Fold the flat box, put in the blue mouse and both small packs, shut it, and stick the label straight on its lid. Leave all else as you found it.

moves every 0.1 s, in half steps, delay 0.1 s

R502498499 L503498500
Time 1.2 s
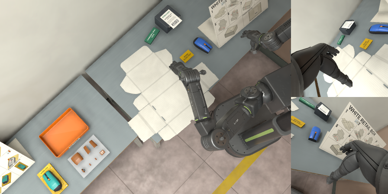C574 R617838416500600500456500590081t513490603i518589604m503590605r489590602l476588586e689760425 L526831375500600500544500410081t513510603i518411604m503411605r489410602l476412586e558798283

R503494500 L503494500
R503484500e500486500 L502484499e500486500
R504470499e500470500 L503468497e500470500
R503452497e499454498 L503452497e500454500
R503440497e502448499 L504438499e498448501
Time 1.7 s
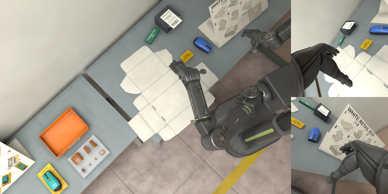C574 R617834416500600500456500590081t513490603i518589604m503590605r489590602l476588586e690758425 L526828375500600500544500410081t513510603i518411604m503411605r489410602l476412586e558796283

R502436499e503446500 L503436500e498448501
R503442500e500448500 L503440500e498448501
R503446500e500448500 L503446500e500448500
R503448500e497448500 L502448499e500450500
R503446497e499448498 L503444497e500448500
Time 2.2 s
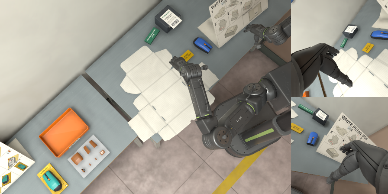C574 R617821416500600500456500590081t513490603i518589604m503590605r489590602l476588586e690745425 L526814375500600500544500410081t513510603i518411604m503411605r489410602l476412586e558783283

R503448497e497448500 L503446497e500450500
R503448497e497448500 L504446499e500448500
R503448500e497448500 L503448500e500448500
R503450500e497448500 L503448500e500448500
R503454500e496450501 L502454499e502448499
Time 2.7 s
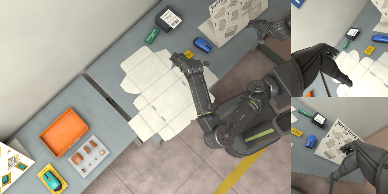C574 R617811416500600500456500590081t513490603i518589604m503590605r489590602l476588586e690736425 L526804375500600500544500410081t513510603i518411604m503411605r489410602l476412586e558774283

R503464497e491454502 L503464497e502454499
L503478497e502470499
hold
R503498500 L503496500
hold
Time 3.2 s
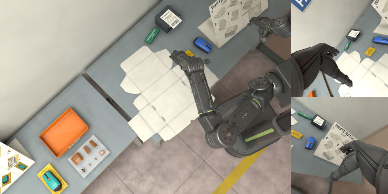C574 R617806416500600500456500590081t513490603i518589604m503590605r489590602l476588586e689728425 L526799374500600500544500410081t513510603i518411604m503411605r489410602l476412586e558766283

hold
hold
hold
B499504501
B496510503
B493518505
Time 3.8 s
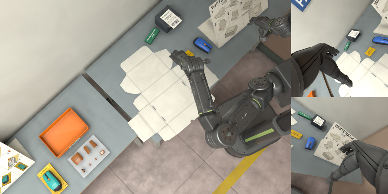C574 R617805416500600500455500590081t513490603i518589604m503590605r489590602l476588586e688728424 L525799374500600500544500410081t513510603i518411604m503411605r489410602l476412586e557766281

B491526508
B488534510
B486540512
B484545514
B482550515
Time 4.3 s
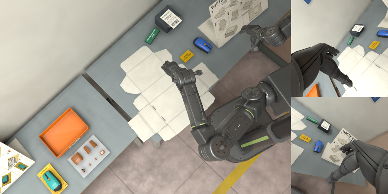C574 R604805403500600500453500588081t513490603i518589604m503590605r489590602l476588586e676728414 L514799359500600500547500412081t513510603i518411604m503411605r489410602l476412586e549766268

B480555516
B479559517
B478561519
B477562519
B477563519
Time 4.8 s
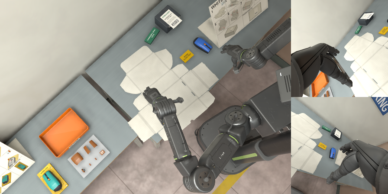C574 R577805374500600500447500585081t513490603i518589604m503590605r489590602l476588586e645728387 L490799323500600500553500415081t513510603i518411604m503411605r489410602l476412586e529766232

B477563519
B477561518
B478558517
B480555517
B482551516
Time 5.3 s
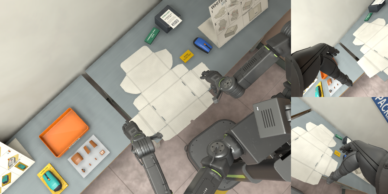C574 R552805342500600500442500581081t513490603i518589604m503590605r489590602l476588586e620728361 L468799287500600500558500419081t513510603i518411604m503411605r489410602l476412586e514766199

B484546514
B486540512
B488534510
B490527508
B493519506
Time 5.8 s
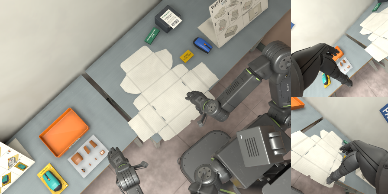C574 R537805322500600500438500579081t513490603i518589604m503590605r489590602l476588586e606728347 L456799263500600500562500421081t513510603i518411604m503411605r489410602l476412586e506766180

B496511503
hold
hold
hold
hold
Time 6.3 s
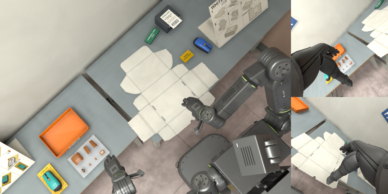C574 R534805317500600500437500578081t513490603i518589604m503590605r489590602l476588586e602728342 L453799257500600500563500422081t513510603i518411604m503411605r489410602l476412586e504766174

hold
hold
hold
hold
hold
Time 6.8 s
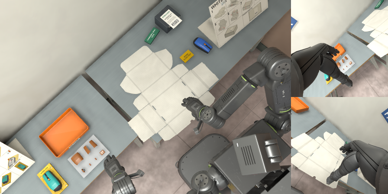C574 R534805317500600500437500578081t513490603i518589604m503590605r489590602l476588586e602728342 L453799256500600500563500422081t513510603i518411604m503411605r489410602l476412586e504766174

hold
hold
hold
R505502496494502499500
R507508489483504498500
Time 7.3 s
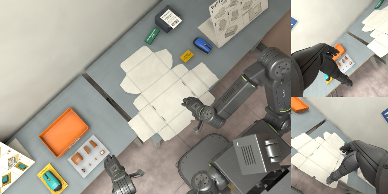C574 R534805317500600500437500578081t513490603i518589604m503590605r489590602l476588586e602728342 L453799257500600500563500422081t513510603i518411604m503411605r489410602l476412586e504766174

R508514478468510495500e502512519
R510520464449516494500e503518526
R507520448433524493500e505524535
R504512435415532494500e508534548
R496496424397540493500e511544558
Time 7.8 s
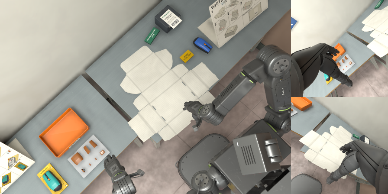C574 R535808311503597474444523580081t513490603i518589604m503590605r489590602l476588586e603731346 L453799257500600500563500422081t513510603i518411604m503411605r489410602l476412586e504766174

R481474423381550495500e514554566
R462446430368562496500e518564570
R439418456358576496500e523574574
R415398499351590494500e527584576
R395390558347604492500e533592573
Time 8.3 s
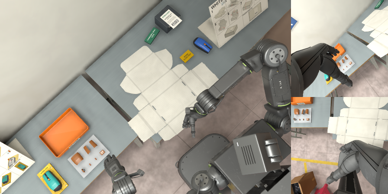C574 R529801293482544412473584548081t513490603i518589604m503590605r489590602l476588586e605742359 L453799257500600500563500422081t513510603i518411604m503411605r489410602l476412586e504766174

R384400627346618487500e541598570
R386432697348630481500e546602563
R405484758351640471500e553606557
R439544795353644461500e556606547
R480590798357640453500e556602537
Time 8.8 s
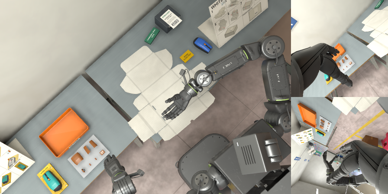C574 R501781328411464472483584448081t513490603i518589604m503590605r489590602l476588586e616765375 L453799257500600500563500422081t513510603i518411604m503411605r489410602l476412586e505766174

R519616772357630450500e551600528
R551636733359616449500e549590520
R579650688360604451500e547588514
R598658642366594451500e545580508
R609654597372582452500e542572505
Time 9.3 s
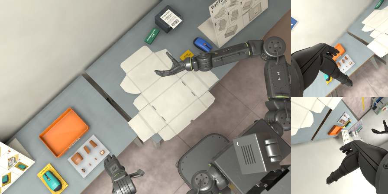C574 R505805380422516561444529422081t513490603i518589604m503590605r489590602l476588586e624781379 L453799257500600500563500422081t513510603i518411604m503411605r489410602l476412586e505766174

R612644556380570453500e543562499
R607622525392556458500e536552497
R597598502404546464500e535540495
R582574488417536470500e529534495
R567554485432528475500e522526495
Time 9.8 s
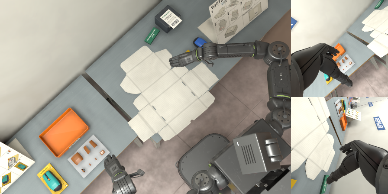C574 R528836393470585544414495450081t513490603i518589604m503590605r489590602l476588586e634794379 L453799257500600500563500422081t513510603i518411604m503411605r489410602l476412586e505766174

R552536484447520481500e519522495
R536524487463514489500
R521512491479508493500
hold
hold
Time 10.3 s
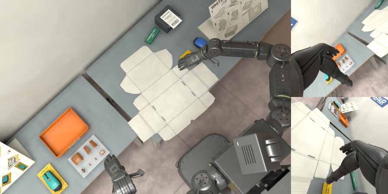C574 R539845389487598511406491466081t513490603i518589604m503590605r489590602l476588586e638798378 L453799257500600500563500422081t513510603i518411604m503411605r489410602l476412586e505766174

hold
R502498499
hold
R503498497
R503496497
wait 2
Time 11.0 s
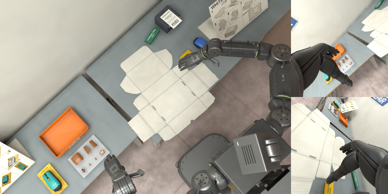C574 R539845389487599511406492467081t513490603i518589604m503590605r489590602l476588586e638798378 L453799257500600500563500422081t513510603i518411604m503411605r489410602l476412586e505766174

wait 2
Li499500500m500504500r500501500
Li498500500m500524497r500515501l500505502
Li496500500m501545480r500540492l503528506
Li496500500m501545466r502553468l506550491
Lm501527462r502539454l506548467
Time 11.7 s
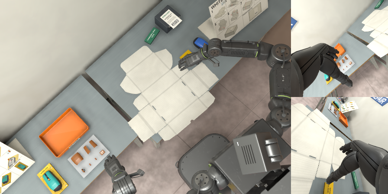C574 R539845389487599511406492467081t513490603i518589604m503590605r489590602l476588586e638798378 L453799257500600500563500422074t513510603i516411604m504436601r489428602l477421589e505766174

Lm500510476l502527462
Ll501505473
Lm501501497l500499492
Ll501500498
Ri499500500m500496500r500499500 Lr500499499l501500498
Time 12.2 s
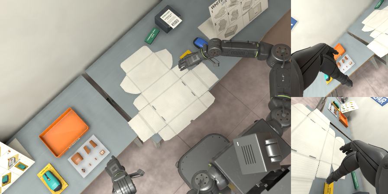C574 R539845389487599511406492467081t513490603i518589604m503590605r489590602l476588586e638798378 L453799257500600500563500422060t513511603i513412604m505464563r491467557l482468552e505766174

Ri498500500m500476497r500485501l500495502 Ll501500498
Ri496500500m501455480r500459492l503472506
Ri496500500m501455466r502447467l506450491 Ll500499499
Rm501473462r502461457l506452467
Rm501490476r502484466l502473460
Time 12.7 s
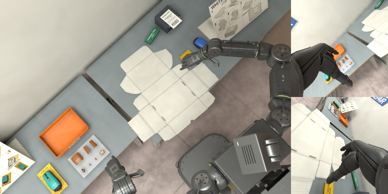C574 R539845389487599511406492467063t513490603i514589604m504541580r491539583l481547586e638798378 L453799257500600500563500422060t513511603i513412604m506464563r491466556l482467550e505766174

Rl501495474
Rm500499497l500501493
R503504500t500502501i500497501r500501496l501501497 L503502503501502502500t500498501i500502501
R499538511501496504500t500507501i500493499m500500499 L507526528509520505500t500493501i500507499
R493580523501492507500t500510498i500488493 L514556558519544511500t500490499i500512494
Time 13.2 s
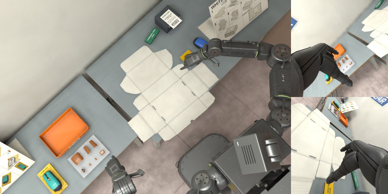C574 R539846389487599511406492467058t513490603i513586605m505536563r492533557l482533551e638798378 L453799257500600500562500422059t513510603i513414605m506464563r491466556l482467550e505766174

R488616533502490512500t500512494i500488489l500500499 L516582584527562517500t500488494i500513489
R486630537503490513500i500489488 L518592596531568519500i500511488
R487632538504490512500i500492492 L518594599531570519500i500508492
R490626536504490512500i500497496e454576481 L519592597531570519500i500503496
R494592525505492509500t499495490i500498499 L518592596528566519500t499504490i500502499
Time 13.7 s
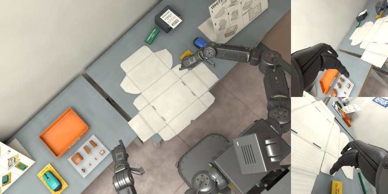C574 R536872397478597510410484459031t514508604i513567591m505536562r492534556l482533550e631815375 L456818278493597523515524404031t514492604i513433591m506464563r491466556l482467550e494778179

R497552512t499500488 L516594597527562517500t499500488
Rt500507491 L516594597520556515500t500493491
R502502499t500504500i501495499r500500499 L518594599514550514500t500496500i501505499m500500499r500500499
Rt499499500i500499500 L519592600508542514500t499502500i500501500m500499500r501500500
Rt500502498 L519592600503536513500t500498498
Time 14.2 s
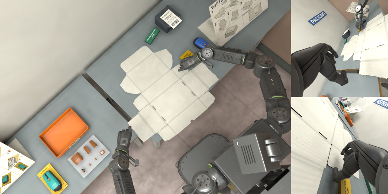C574 R535879399476596511411483457028t513510594i514563591m505536562r492534555l482533550e628818374 L459838300496592538474536410028t513491594i514437591m506464562r492466555l482467550e479792195

Rt500505497i500497499m500500499 L520592602497530512500t500495497i500503499m500500499r500500499
Rt500498499i500501500m500501500 L520594602492526512500t500501499i500499500m499500500r499500500
Rt500501499m500500501 L520592602489524512500t500499499
Rm500500501 L520592602489522512500m500500501r500500501
L520592602489520512500e487552628
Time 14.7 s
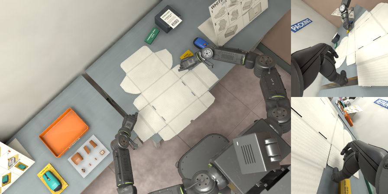C574 R535879399476596511411483457027t513511592i513565591m505537563r492534555l482533550e628818374 L462856319497594535455530416027t513489592i513435591m505463562r491466555l482467550e471803213

L520592602489518512500
L520592602486520511500
L521588596486518511500
L515564570492514509500
L509534537
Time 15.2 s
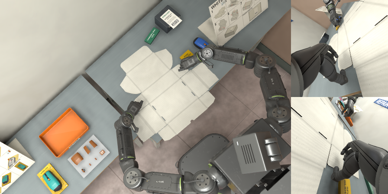C574 R535879399476596511411483457026t513513591i513565591m505537563r492534555l482533550e628818374 L466877342495596526440518422026t513487591i513435591m505463563r492466556l482467550e472816246

hold
hold
hold
L502498499
R500504500 L501502502
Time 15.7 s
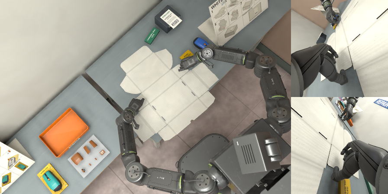C574 R535879399476596511411483457026t513513591i513565591m505537563r492534555l482533550e629818374 L466879343494596526439517423026t513487591i513435591m505463563r492466556l482467550e473817248

R500514503 L501512502
R498522504 L500522503
R499526506 L500528503
R498524504 L500524503
L501516502
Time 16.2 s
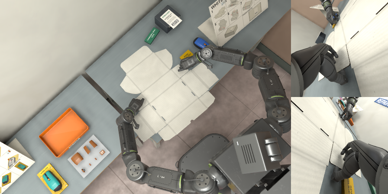C574 R535883400476596511411483457026t513513591i513565591m505537563r492534555l482533550e627820373 L466883344494596526439517423026t513487591i513435591m505463563r492466556l482467550e474819249

hold
R500510500
L501508502499500498500
Lt502500500
hold
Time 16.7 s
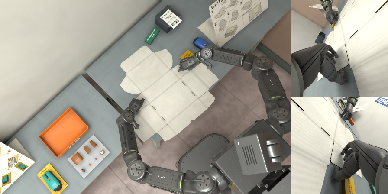C574 R535883400476596512411483457025t513514590i513565591m505537563r492534555l482533550e625821373 L466883344493596526439517422025t512487590i513435591m505463563r492466556l482467550e474820250

hold
R495508497t501499500 L507506505
R489506493t501499501 L512504508t502501501
R484504487 L517502512
R483502485t502500501 L517500512
R487494487 L515492509
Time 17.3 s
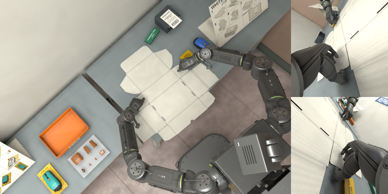C574 R533883399477596512411484457026t513512590i513565591m505537563r492534555l482533550e625820373 L467883345493596526439516422026t513487590i513435591m505463563r492466556l482467550e474820251

R490486488t502501500 L512484506
R491474489 L511472507e492480499
R490460488 L513460507t502496498
R482446481t502505498 L523446512
R474438474t502506497e493470511 L532440521t502494497
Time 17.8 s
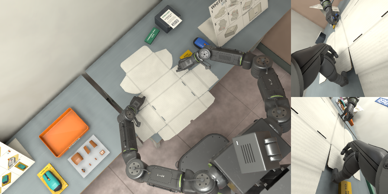C574 R532878398476596512411484457030t513508592i513565591m505537563r492534555l482533550e626818374 L468878347493596526439516422030t513492593i513435591m505463563r492466556l482467550e472816250

R460440463t503508496e483466511 L545440531t503493496
R448448454t504509496e472470510 L557448542t504492496
R433466446498502501500t505509496e461478506 L568466553502496499500t505492496
R427488444498506501500 L572488560500492497500t506494497
R429516447498516501500 L568516559500484497500
